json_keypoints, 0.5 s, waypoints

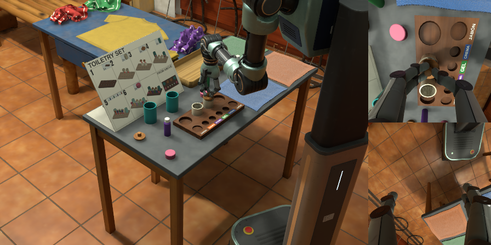R 294 -399 204, 0 0 -100, 0 100 0, 126, tips 0 -75 146, 12 74 147, -12 74 147. L 450 203 88, 0 0 -100, -90 -43 0, 5, tips 0 12 145, 12 -9 147, -12 -11 147. Base. Camera -974 910 1117, 74 -31 -60, -38 -93 1
{"right": {"points": [293.8, -399.3, 324.3, 293.5, -472.1, 204.1, 293.5, -326.0, 204.4], "thumb": [0.0, -74.9, 145.6], "index": [11.5, 73.6, 146.7], "middle": [-11.5, 73.6, 146.7]}, "left": {"points": [450.0, 203.4, 208.1, 438.6, 198.2, 88.1, 460.9, 208.7, 88.1], "thumb": [0.0, 11.6, 144.9], "index": [11.5, -8.8, 146.5], "middle": [-11.5, -11.5, 146.9]}, "base": [0.0, 0.0, 0.000]}

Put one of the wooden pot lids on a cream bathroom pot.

{"right": {"points": [293.6, -399.2, 324.3, 293.5, -472.1, 204.3, 293.5, -326.0, 204.4]}, "left": {"points": [450.3, 203.4, 203.4, 441.0, 199.1, 83.4, 459.1, 207.6, 83.3], "thumb": [0.0, 4.7, 142.0], "index": [11.5, -5.7, 145.5], "middle": [-11.5, -3.6, 143.9]}}
